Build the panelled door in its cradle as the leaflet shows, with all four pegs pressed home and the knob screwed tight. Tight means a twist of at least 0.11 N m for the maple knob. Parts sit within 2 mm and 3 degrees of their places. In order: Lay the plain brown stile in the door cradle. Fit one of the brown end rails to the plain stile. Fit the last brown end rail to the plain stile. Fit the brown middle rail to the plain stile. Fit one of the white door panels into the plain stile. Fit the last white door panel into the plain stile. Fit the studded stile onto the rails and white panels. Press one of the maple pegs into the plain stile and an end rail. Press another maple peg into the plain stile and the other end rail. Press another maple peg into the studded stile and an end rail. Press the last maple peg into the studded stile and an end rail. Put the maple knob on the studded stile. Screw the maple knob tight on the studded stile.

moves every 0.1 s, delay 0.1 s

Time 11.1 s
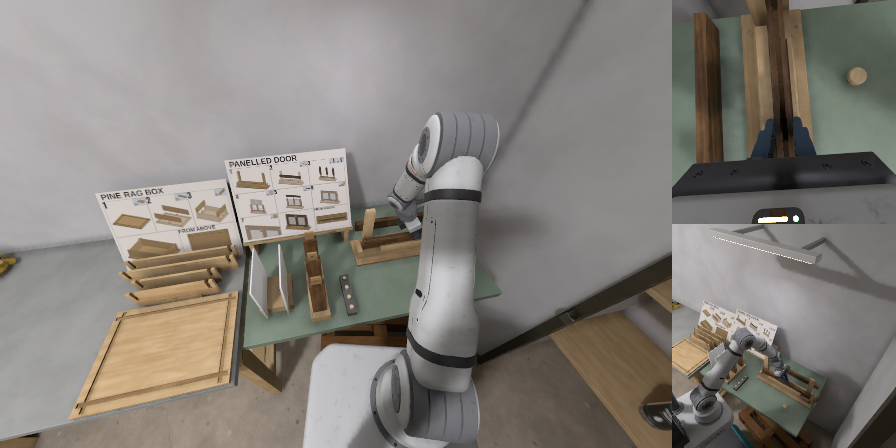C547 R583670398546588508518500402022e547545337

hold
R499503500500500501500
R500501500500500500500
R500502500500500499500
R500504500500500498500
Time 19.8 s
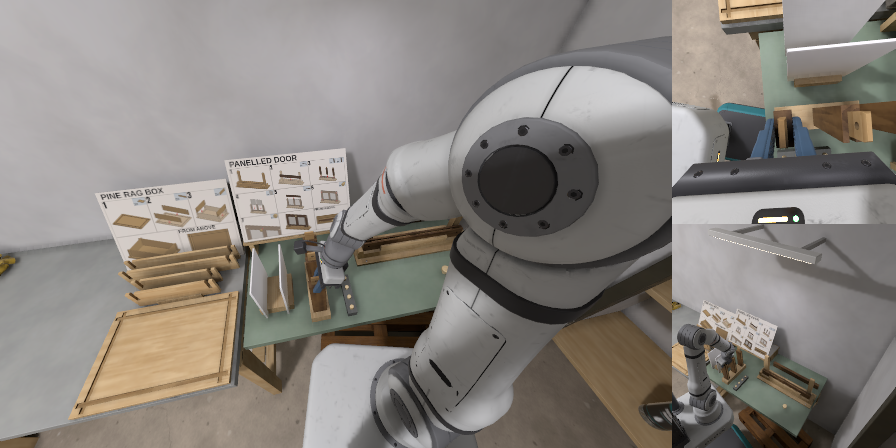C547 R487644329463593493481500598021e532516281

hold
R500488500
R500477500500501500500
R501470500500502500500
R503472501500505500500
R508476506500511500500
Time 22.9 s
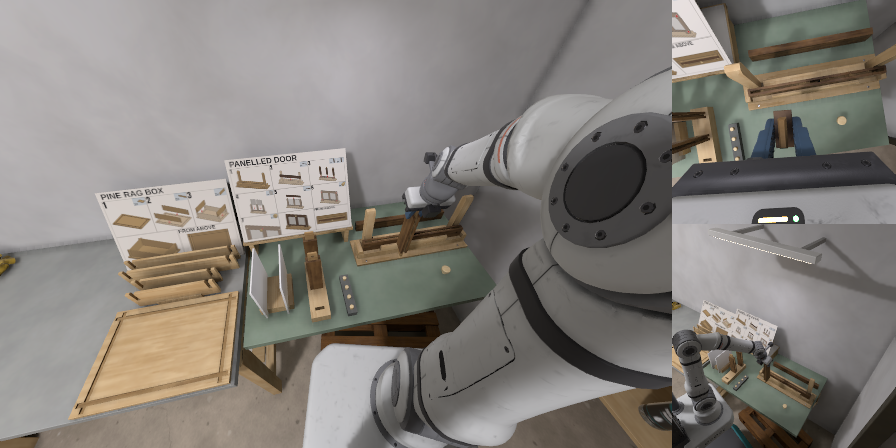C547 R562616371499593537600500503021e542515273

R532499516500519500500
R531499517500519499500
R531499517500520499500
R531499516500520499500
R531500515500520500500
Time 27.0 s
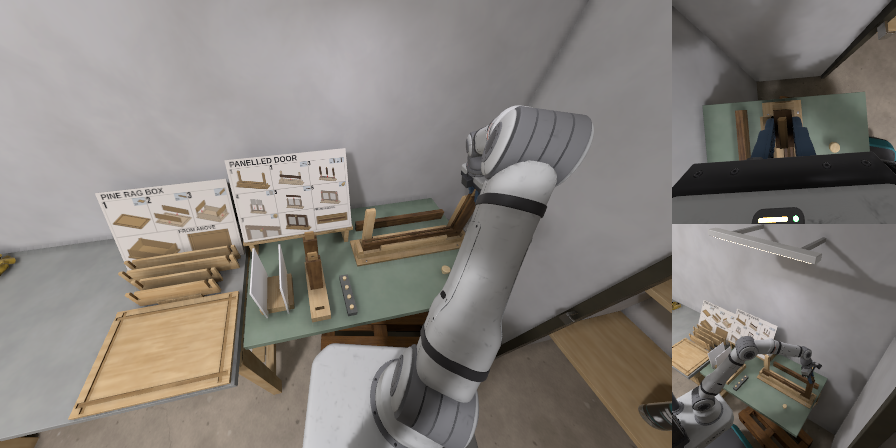C547 R628630405537593506518500402021e568540325

R500503500500500500517
hold
hold
hold
hold
hold
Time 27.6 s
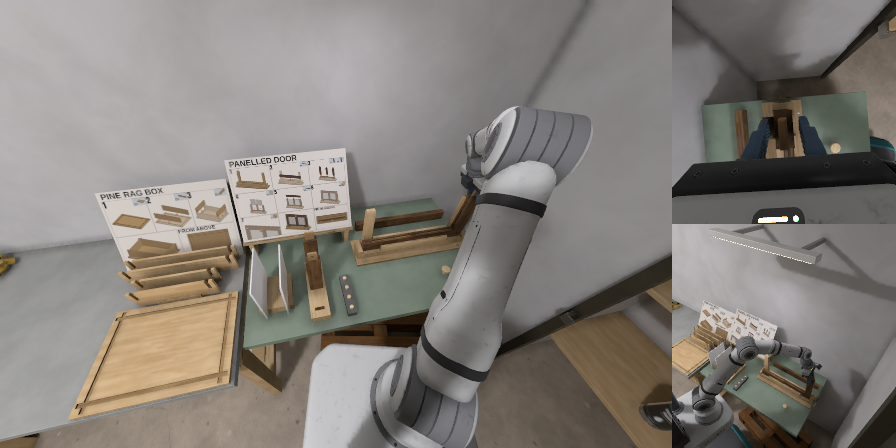C547 R628631405537593506518499402038e568540325

R499497500
R498488499
R495476498
R490466497500496500500
R483462495500492500500
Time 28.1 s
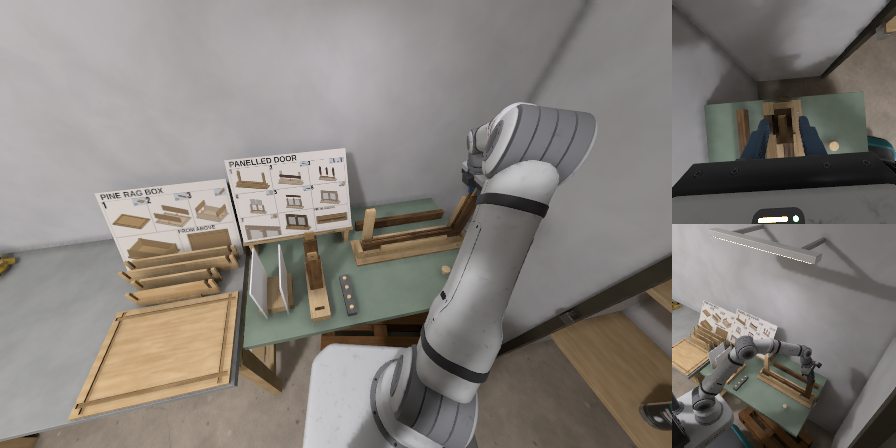C547 R626625404537593506518500402038e566537322

R470465490500488500500
R458472486500485500534
R450481483500483500500
R448488482500483500500
R448494481500483500500
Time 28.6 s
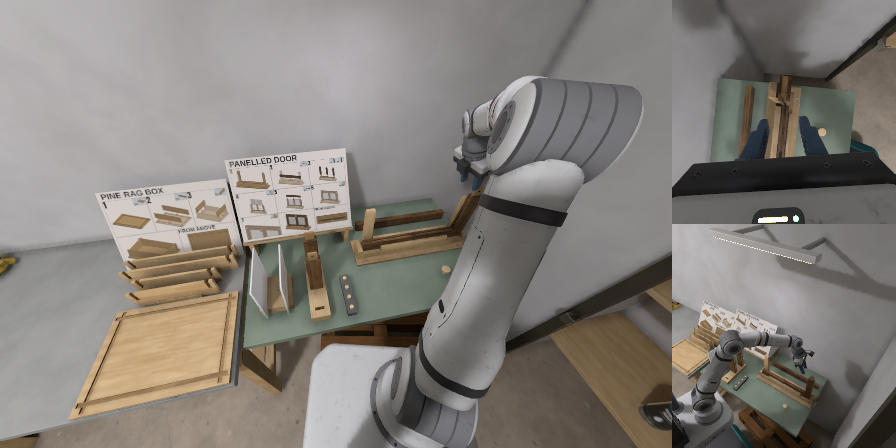C547 R608611399535592516541500409049e554525306

R447498480500483500500
R447500478500484500500
R447502478500484500500
R448503478500484500500
R448504477500484500500
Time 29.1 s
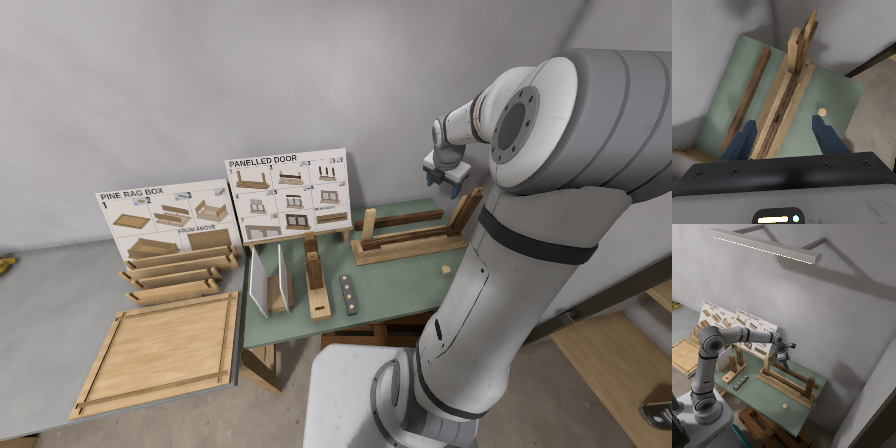C547 R580610389530592526566499425072e544518290

R448505476500484501500
R448506476499484501500
R449507476500484500500
R449508476500484500500
R449508475500484501500
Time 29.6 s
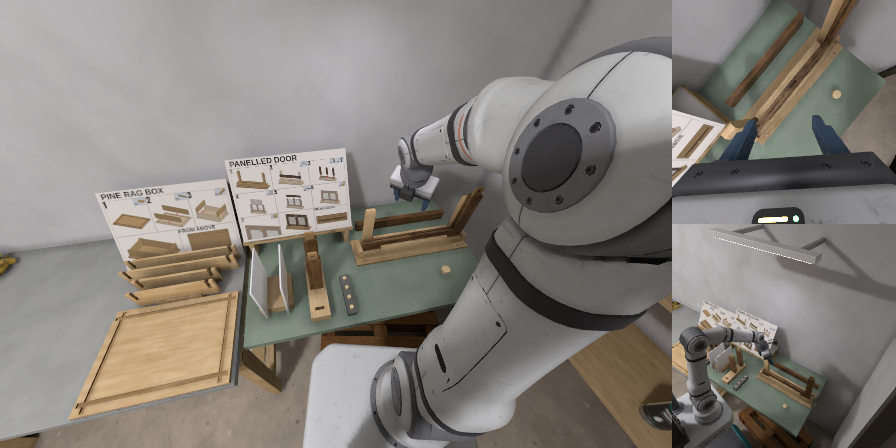C547 R554613377522592533584499447072e539515275

R449508475500484501500
R449509474500484500500
R449510474500484500500
R450510474499484501500
R450511474499484501500
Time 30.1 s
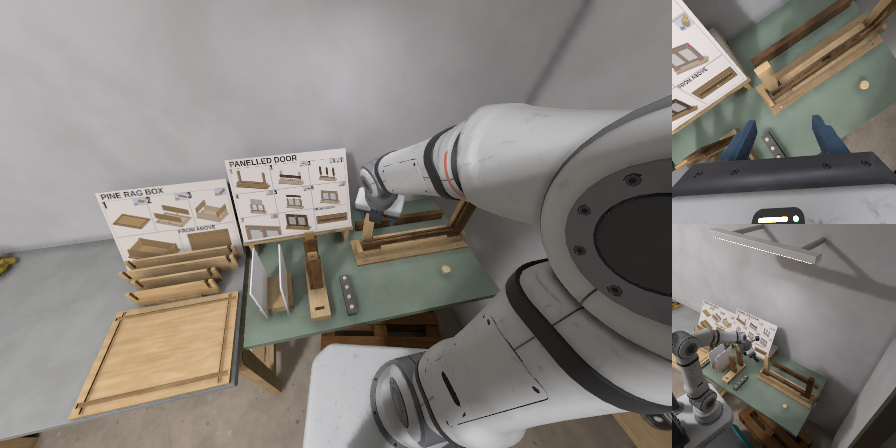C547 R528618365513591538596499472072e540515265

R450511474500484501500
R449512473500484500500
R449513474500484500500
R450515475500484501500
R455515478500486501500
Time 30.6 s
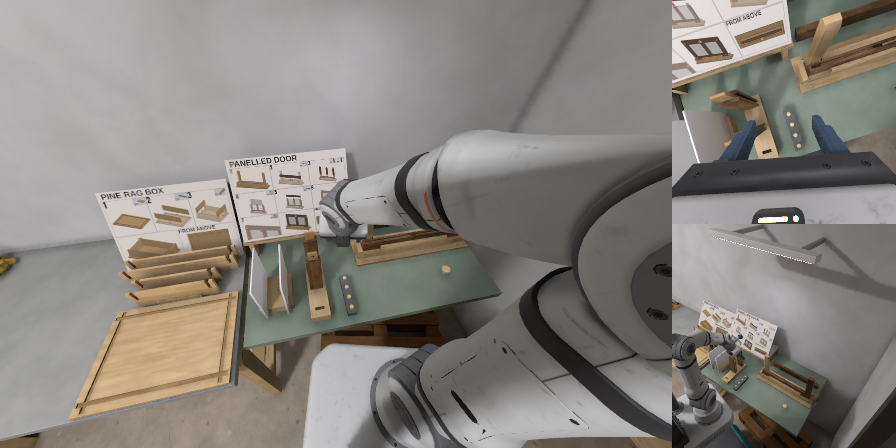C547 R502624352502591541600498500072e540515265

R462513481500488501500
R472509488499492501500
R482506493499495501500
R489504496500497500500
R494502498500498500500
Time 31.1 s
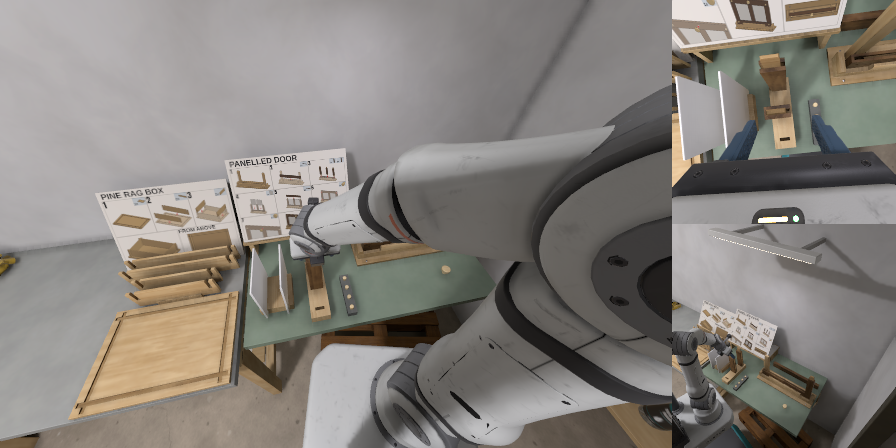C547 R487629345495591540599499516072e537515268

R497501499
hold
hold
hold
R499510505
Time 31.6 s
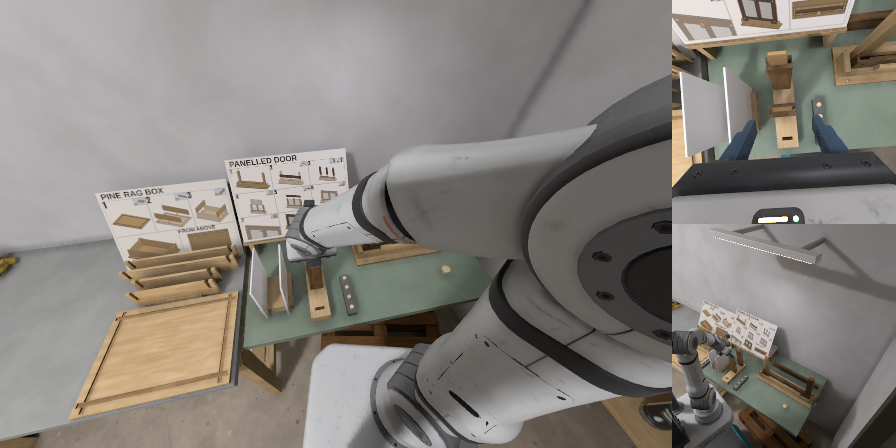C547 R486630344494591540599499517072e536515269

R498521510
R497531513
R497534514
R498532512
R498528509
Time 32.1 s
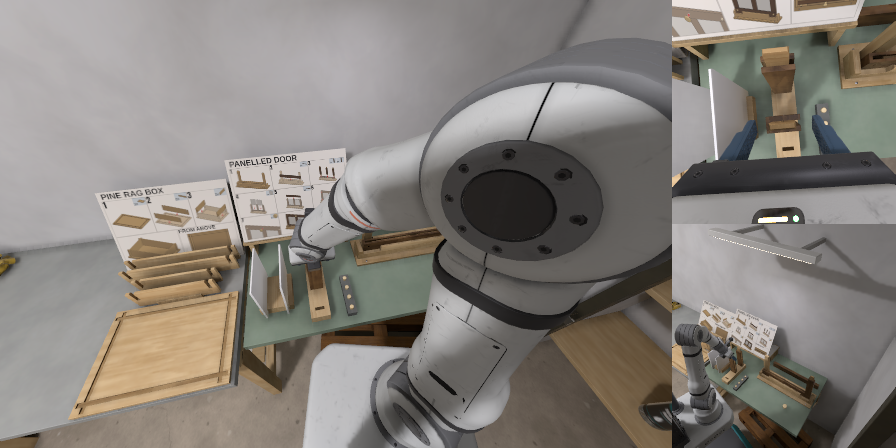C547 R485644351494591540599499517072e525518282

R499518505
R500510502500500501460
R500503501500500501460
R500502500500500500460
R500501500501500500460
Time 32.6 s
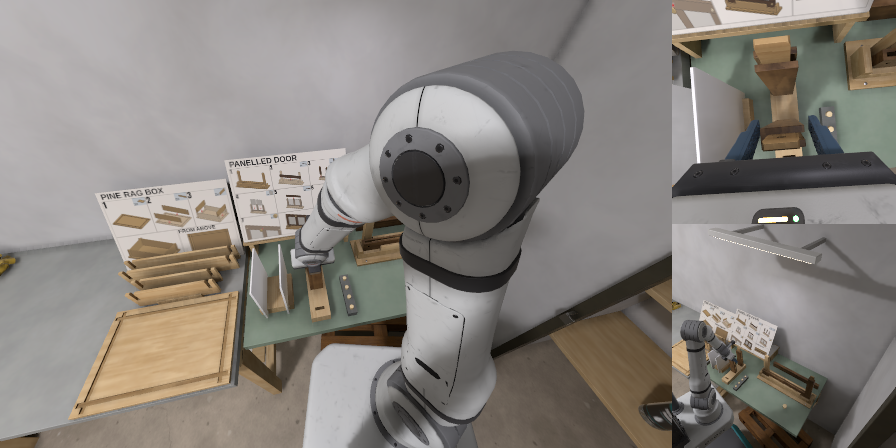C547 R484649352494591540599499517054e521519288

R500500500501500500460
R500499500500500500460
R500500500500500500490
R500500500500500500490
R500500500500500500490
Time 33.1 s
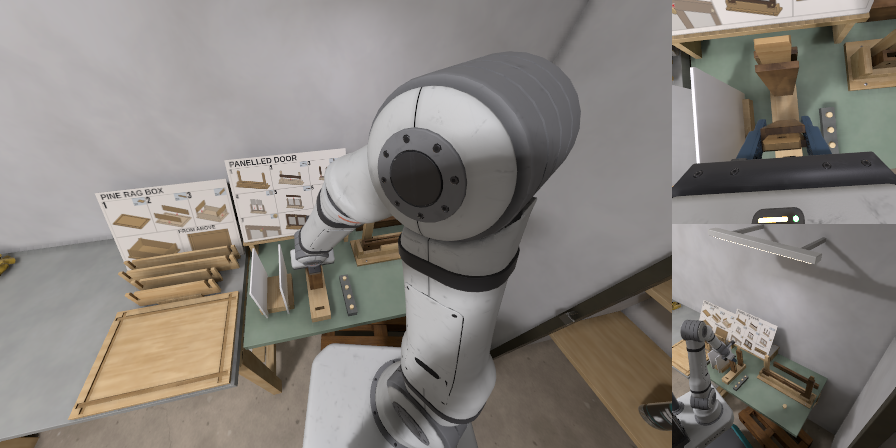C547 R484650352494591541599499517044e521519288

hold
hold
hold
R500489500
R500478500
R501469500
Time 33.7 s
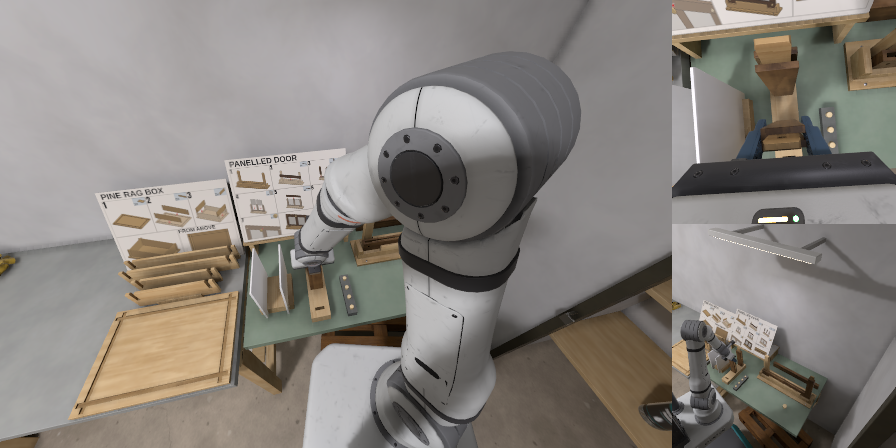C547 R484647352494591541599499517044e524518284

R504467502
R514467511
R525469520
R534473528
R539479531
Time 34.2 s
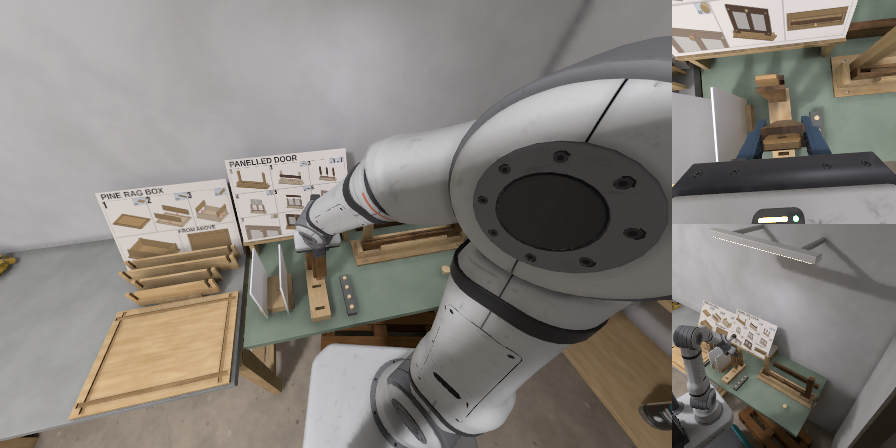C547 R491631357493591540599500517044e534516275

R541484533
R542488533
R542492534
R543495534
R543499534
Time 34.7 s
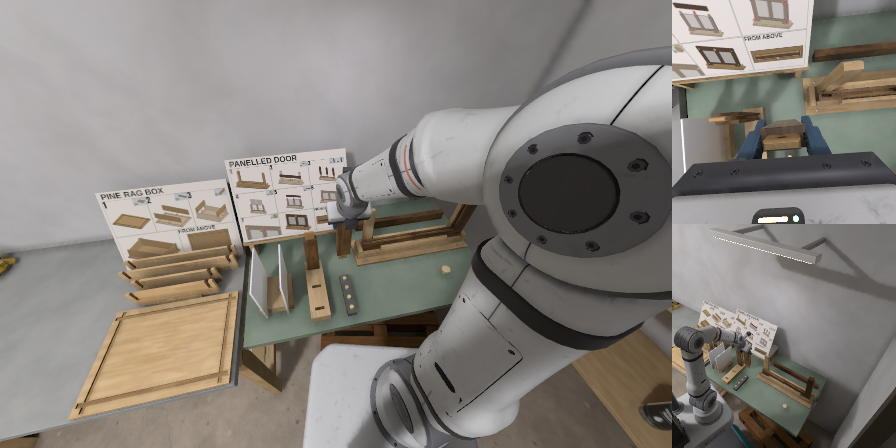C547 R513625373493592540598500517044e536516279

R542501533
R537503529
R531504524500499499500
R521504517
R513503510
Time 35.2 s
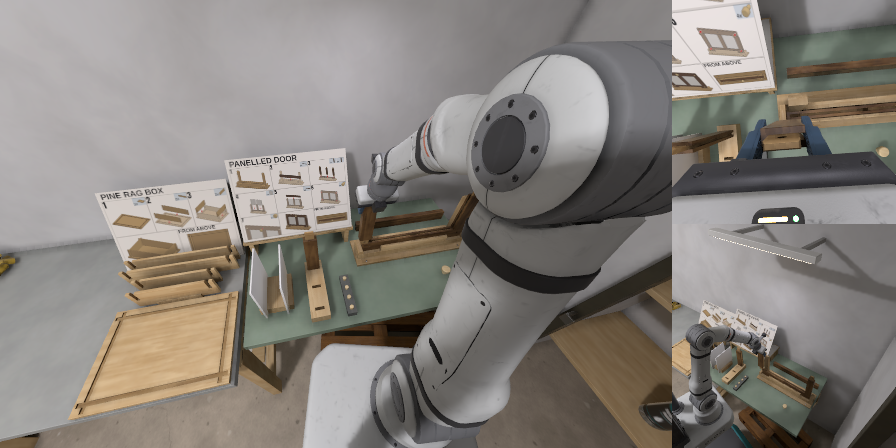C547 R531625387493592539598500518044e538518289

R507501506
R505500503
hold
hold
hold
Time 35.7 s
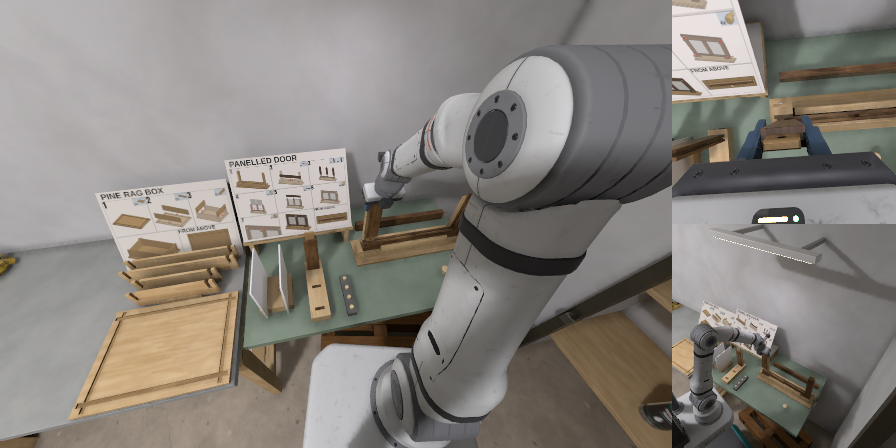C547 R534626390493592539598499518044e539518291

R499503502
R498506505
R498509505
R499510502
R500512500501500501500
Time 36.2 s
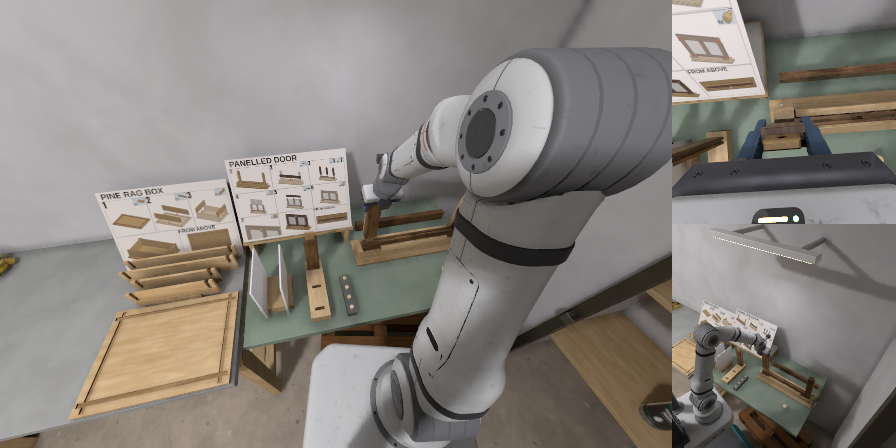C547 R534629391493592539598499518044e539519294

R500515500
R500516500
R500515500
R500511500
R500507500
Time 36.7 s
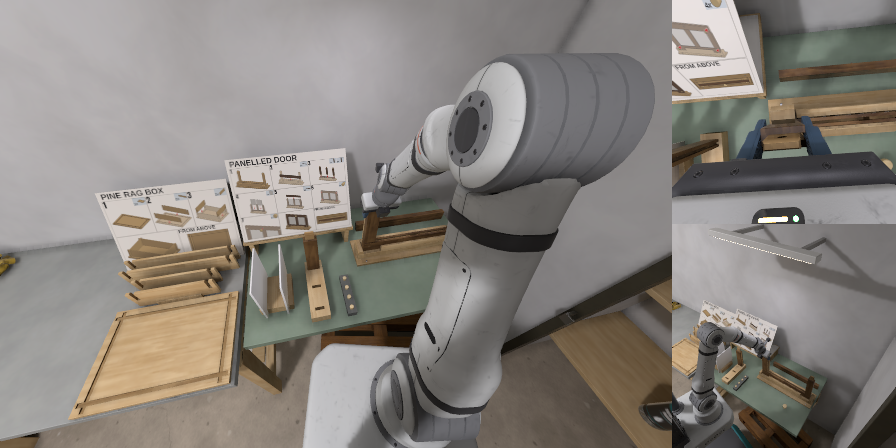C547 R534637391492591540598500518044e539521299

R500503500
hold
hold
R500502500500500500518
hold
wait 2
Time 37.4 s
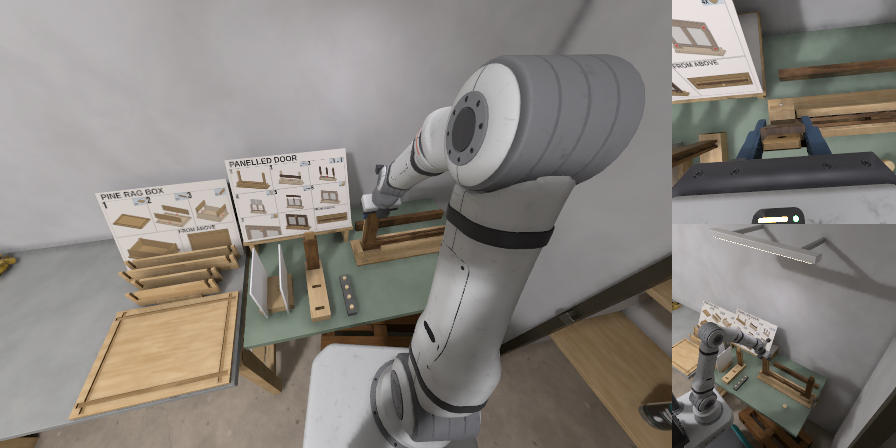C547 R534637391492591540598500518049e539521300

hold
hold
R501496495
R502489488
R500482478
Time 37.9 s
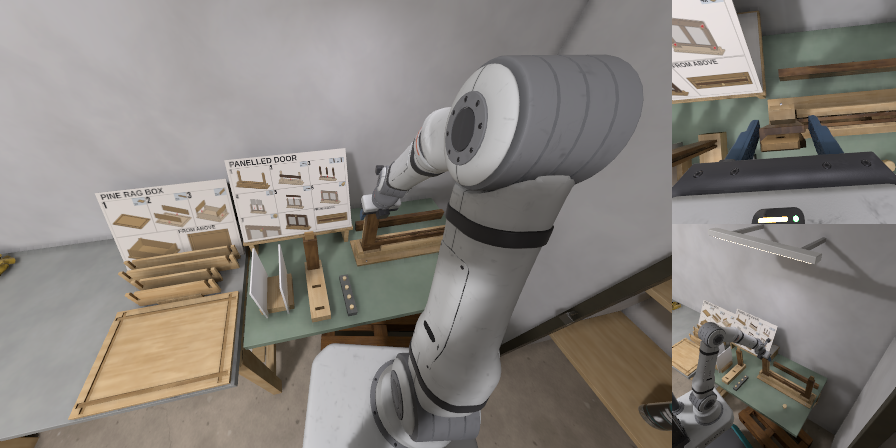C547 R534637390492591540598500518062e539520296

R494478469
R482479465
R470483465
R460488469500500500509
R454491473
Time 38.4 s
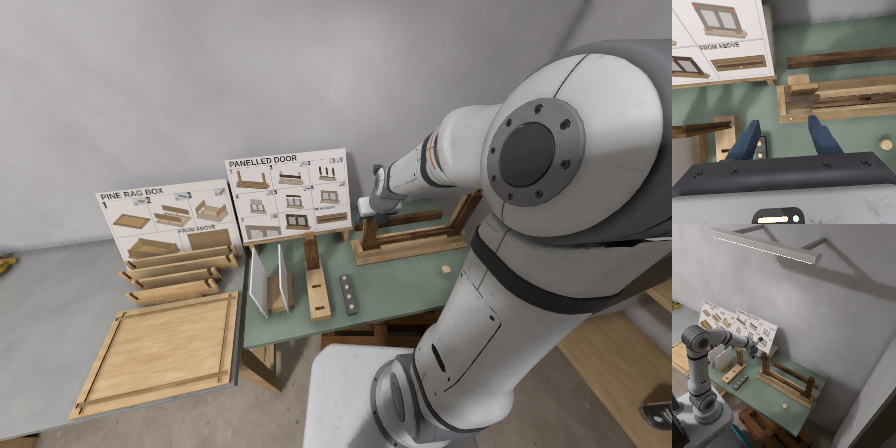C547 R525627375493591541598500518062e538516277

R451494477
R449497480
R448500485500500500500
R446503489
R450506492
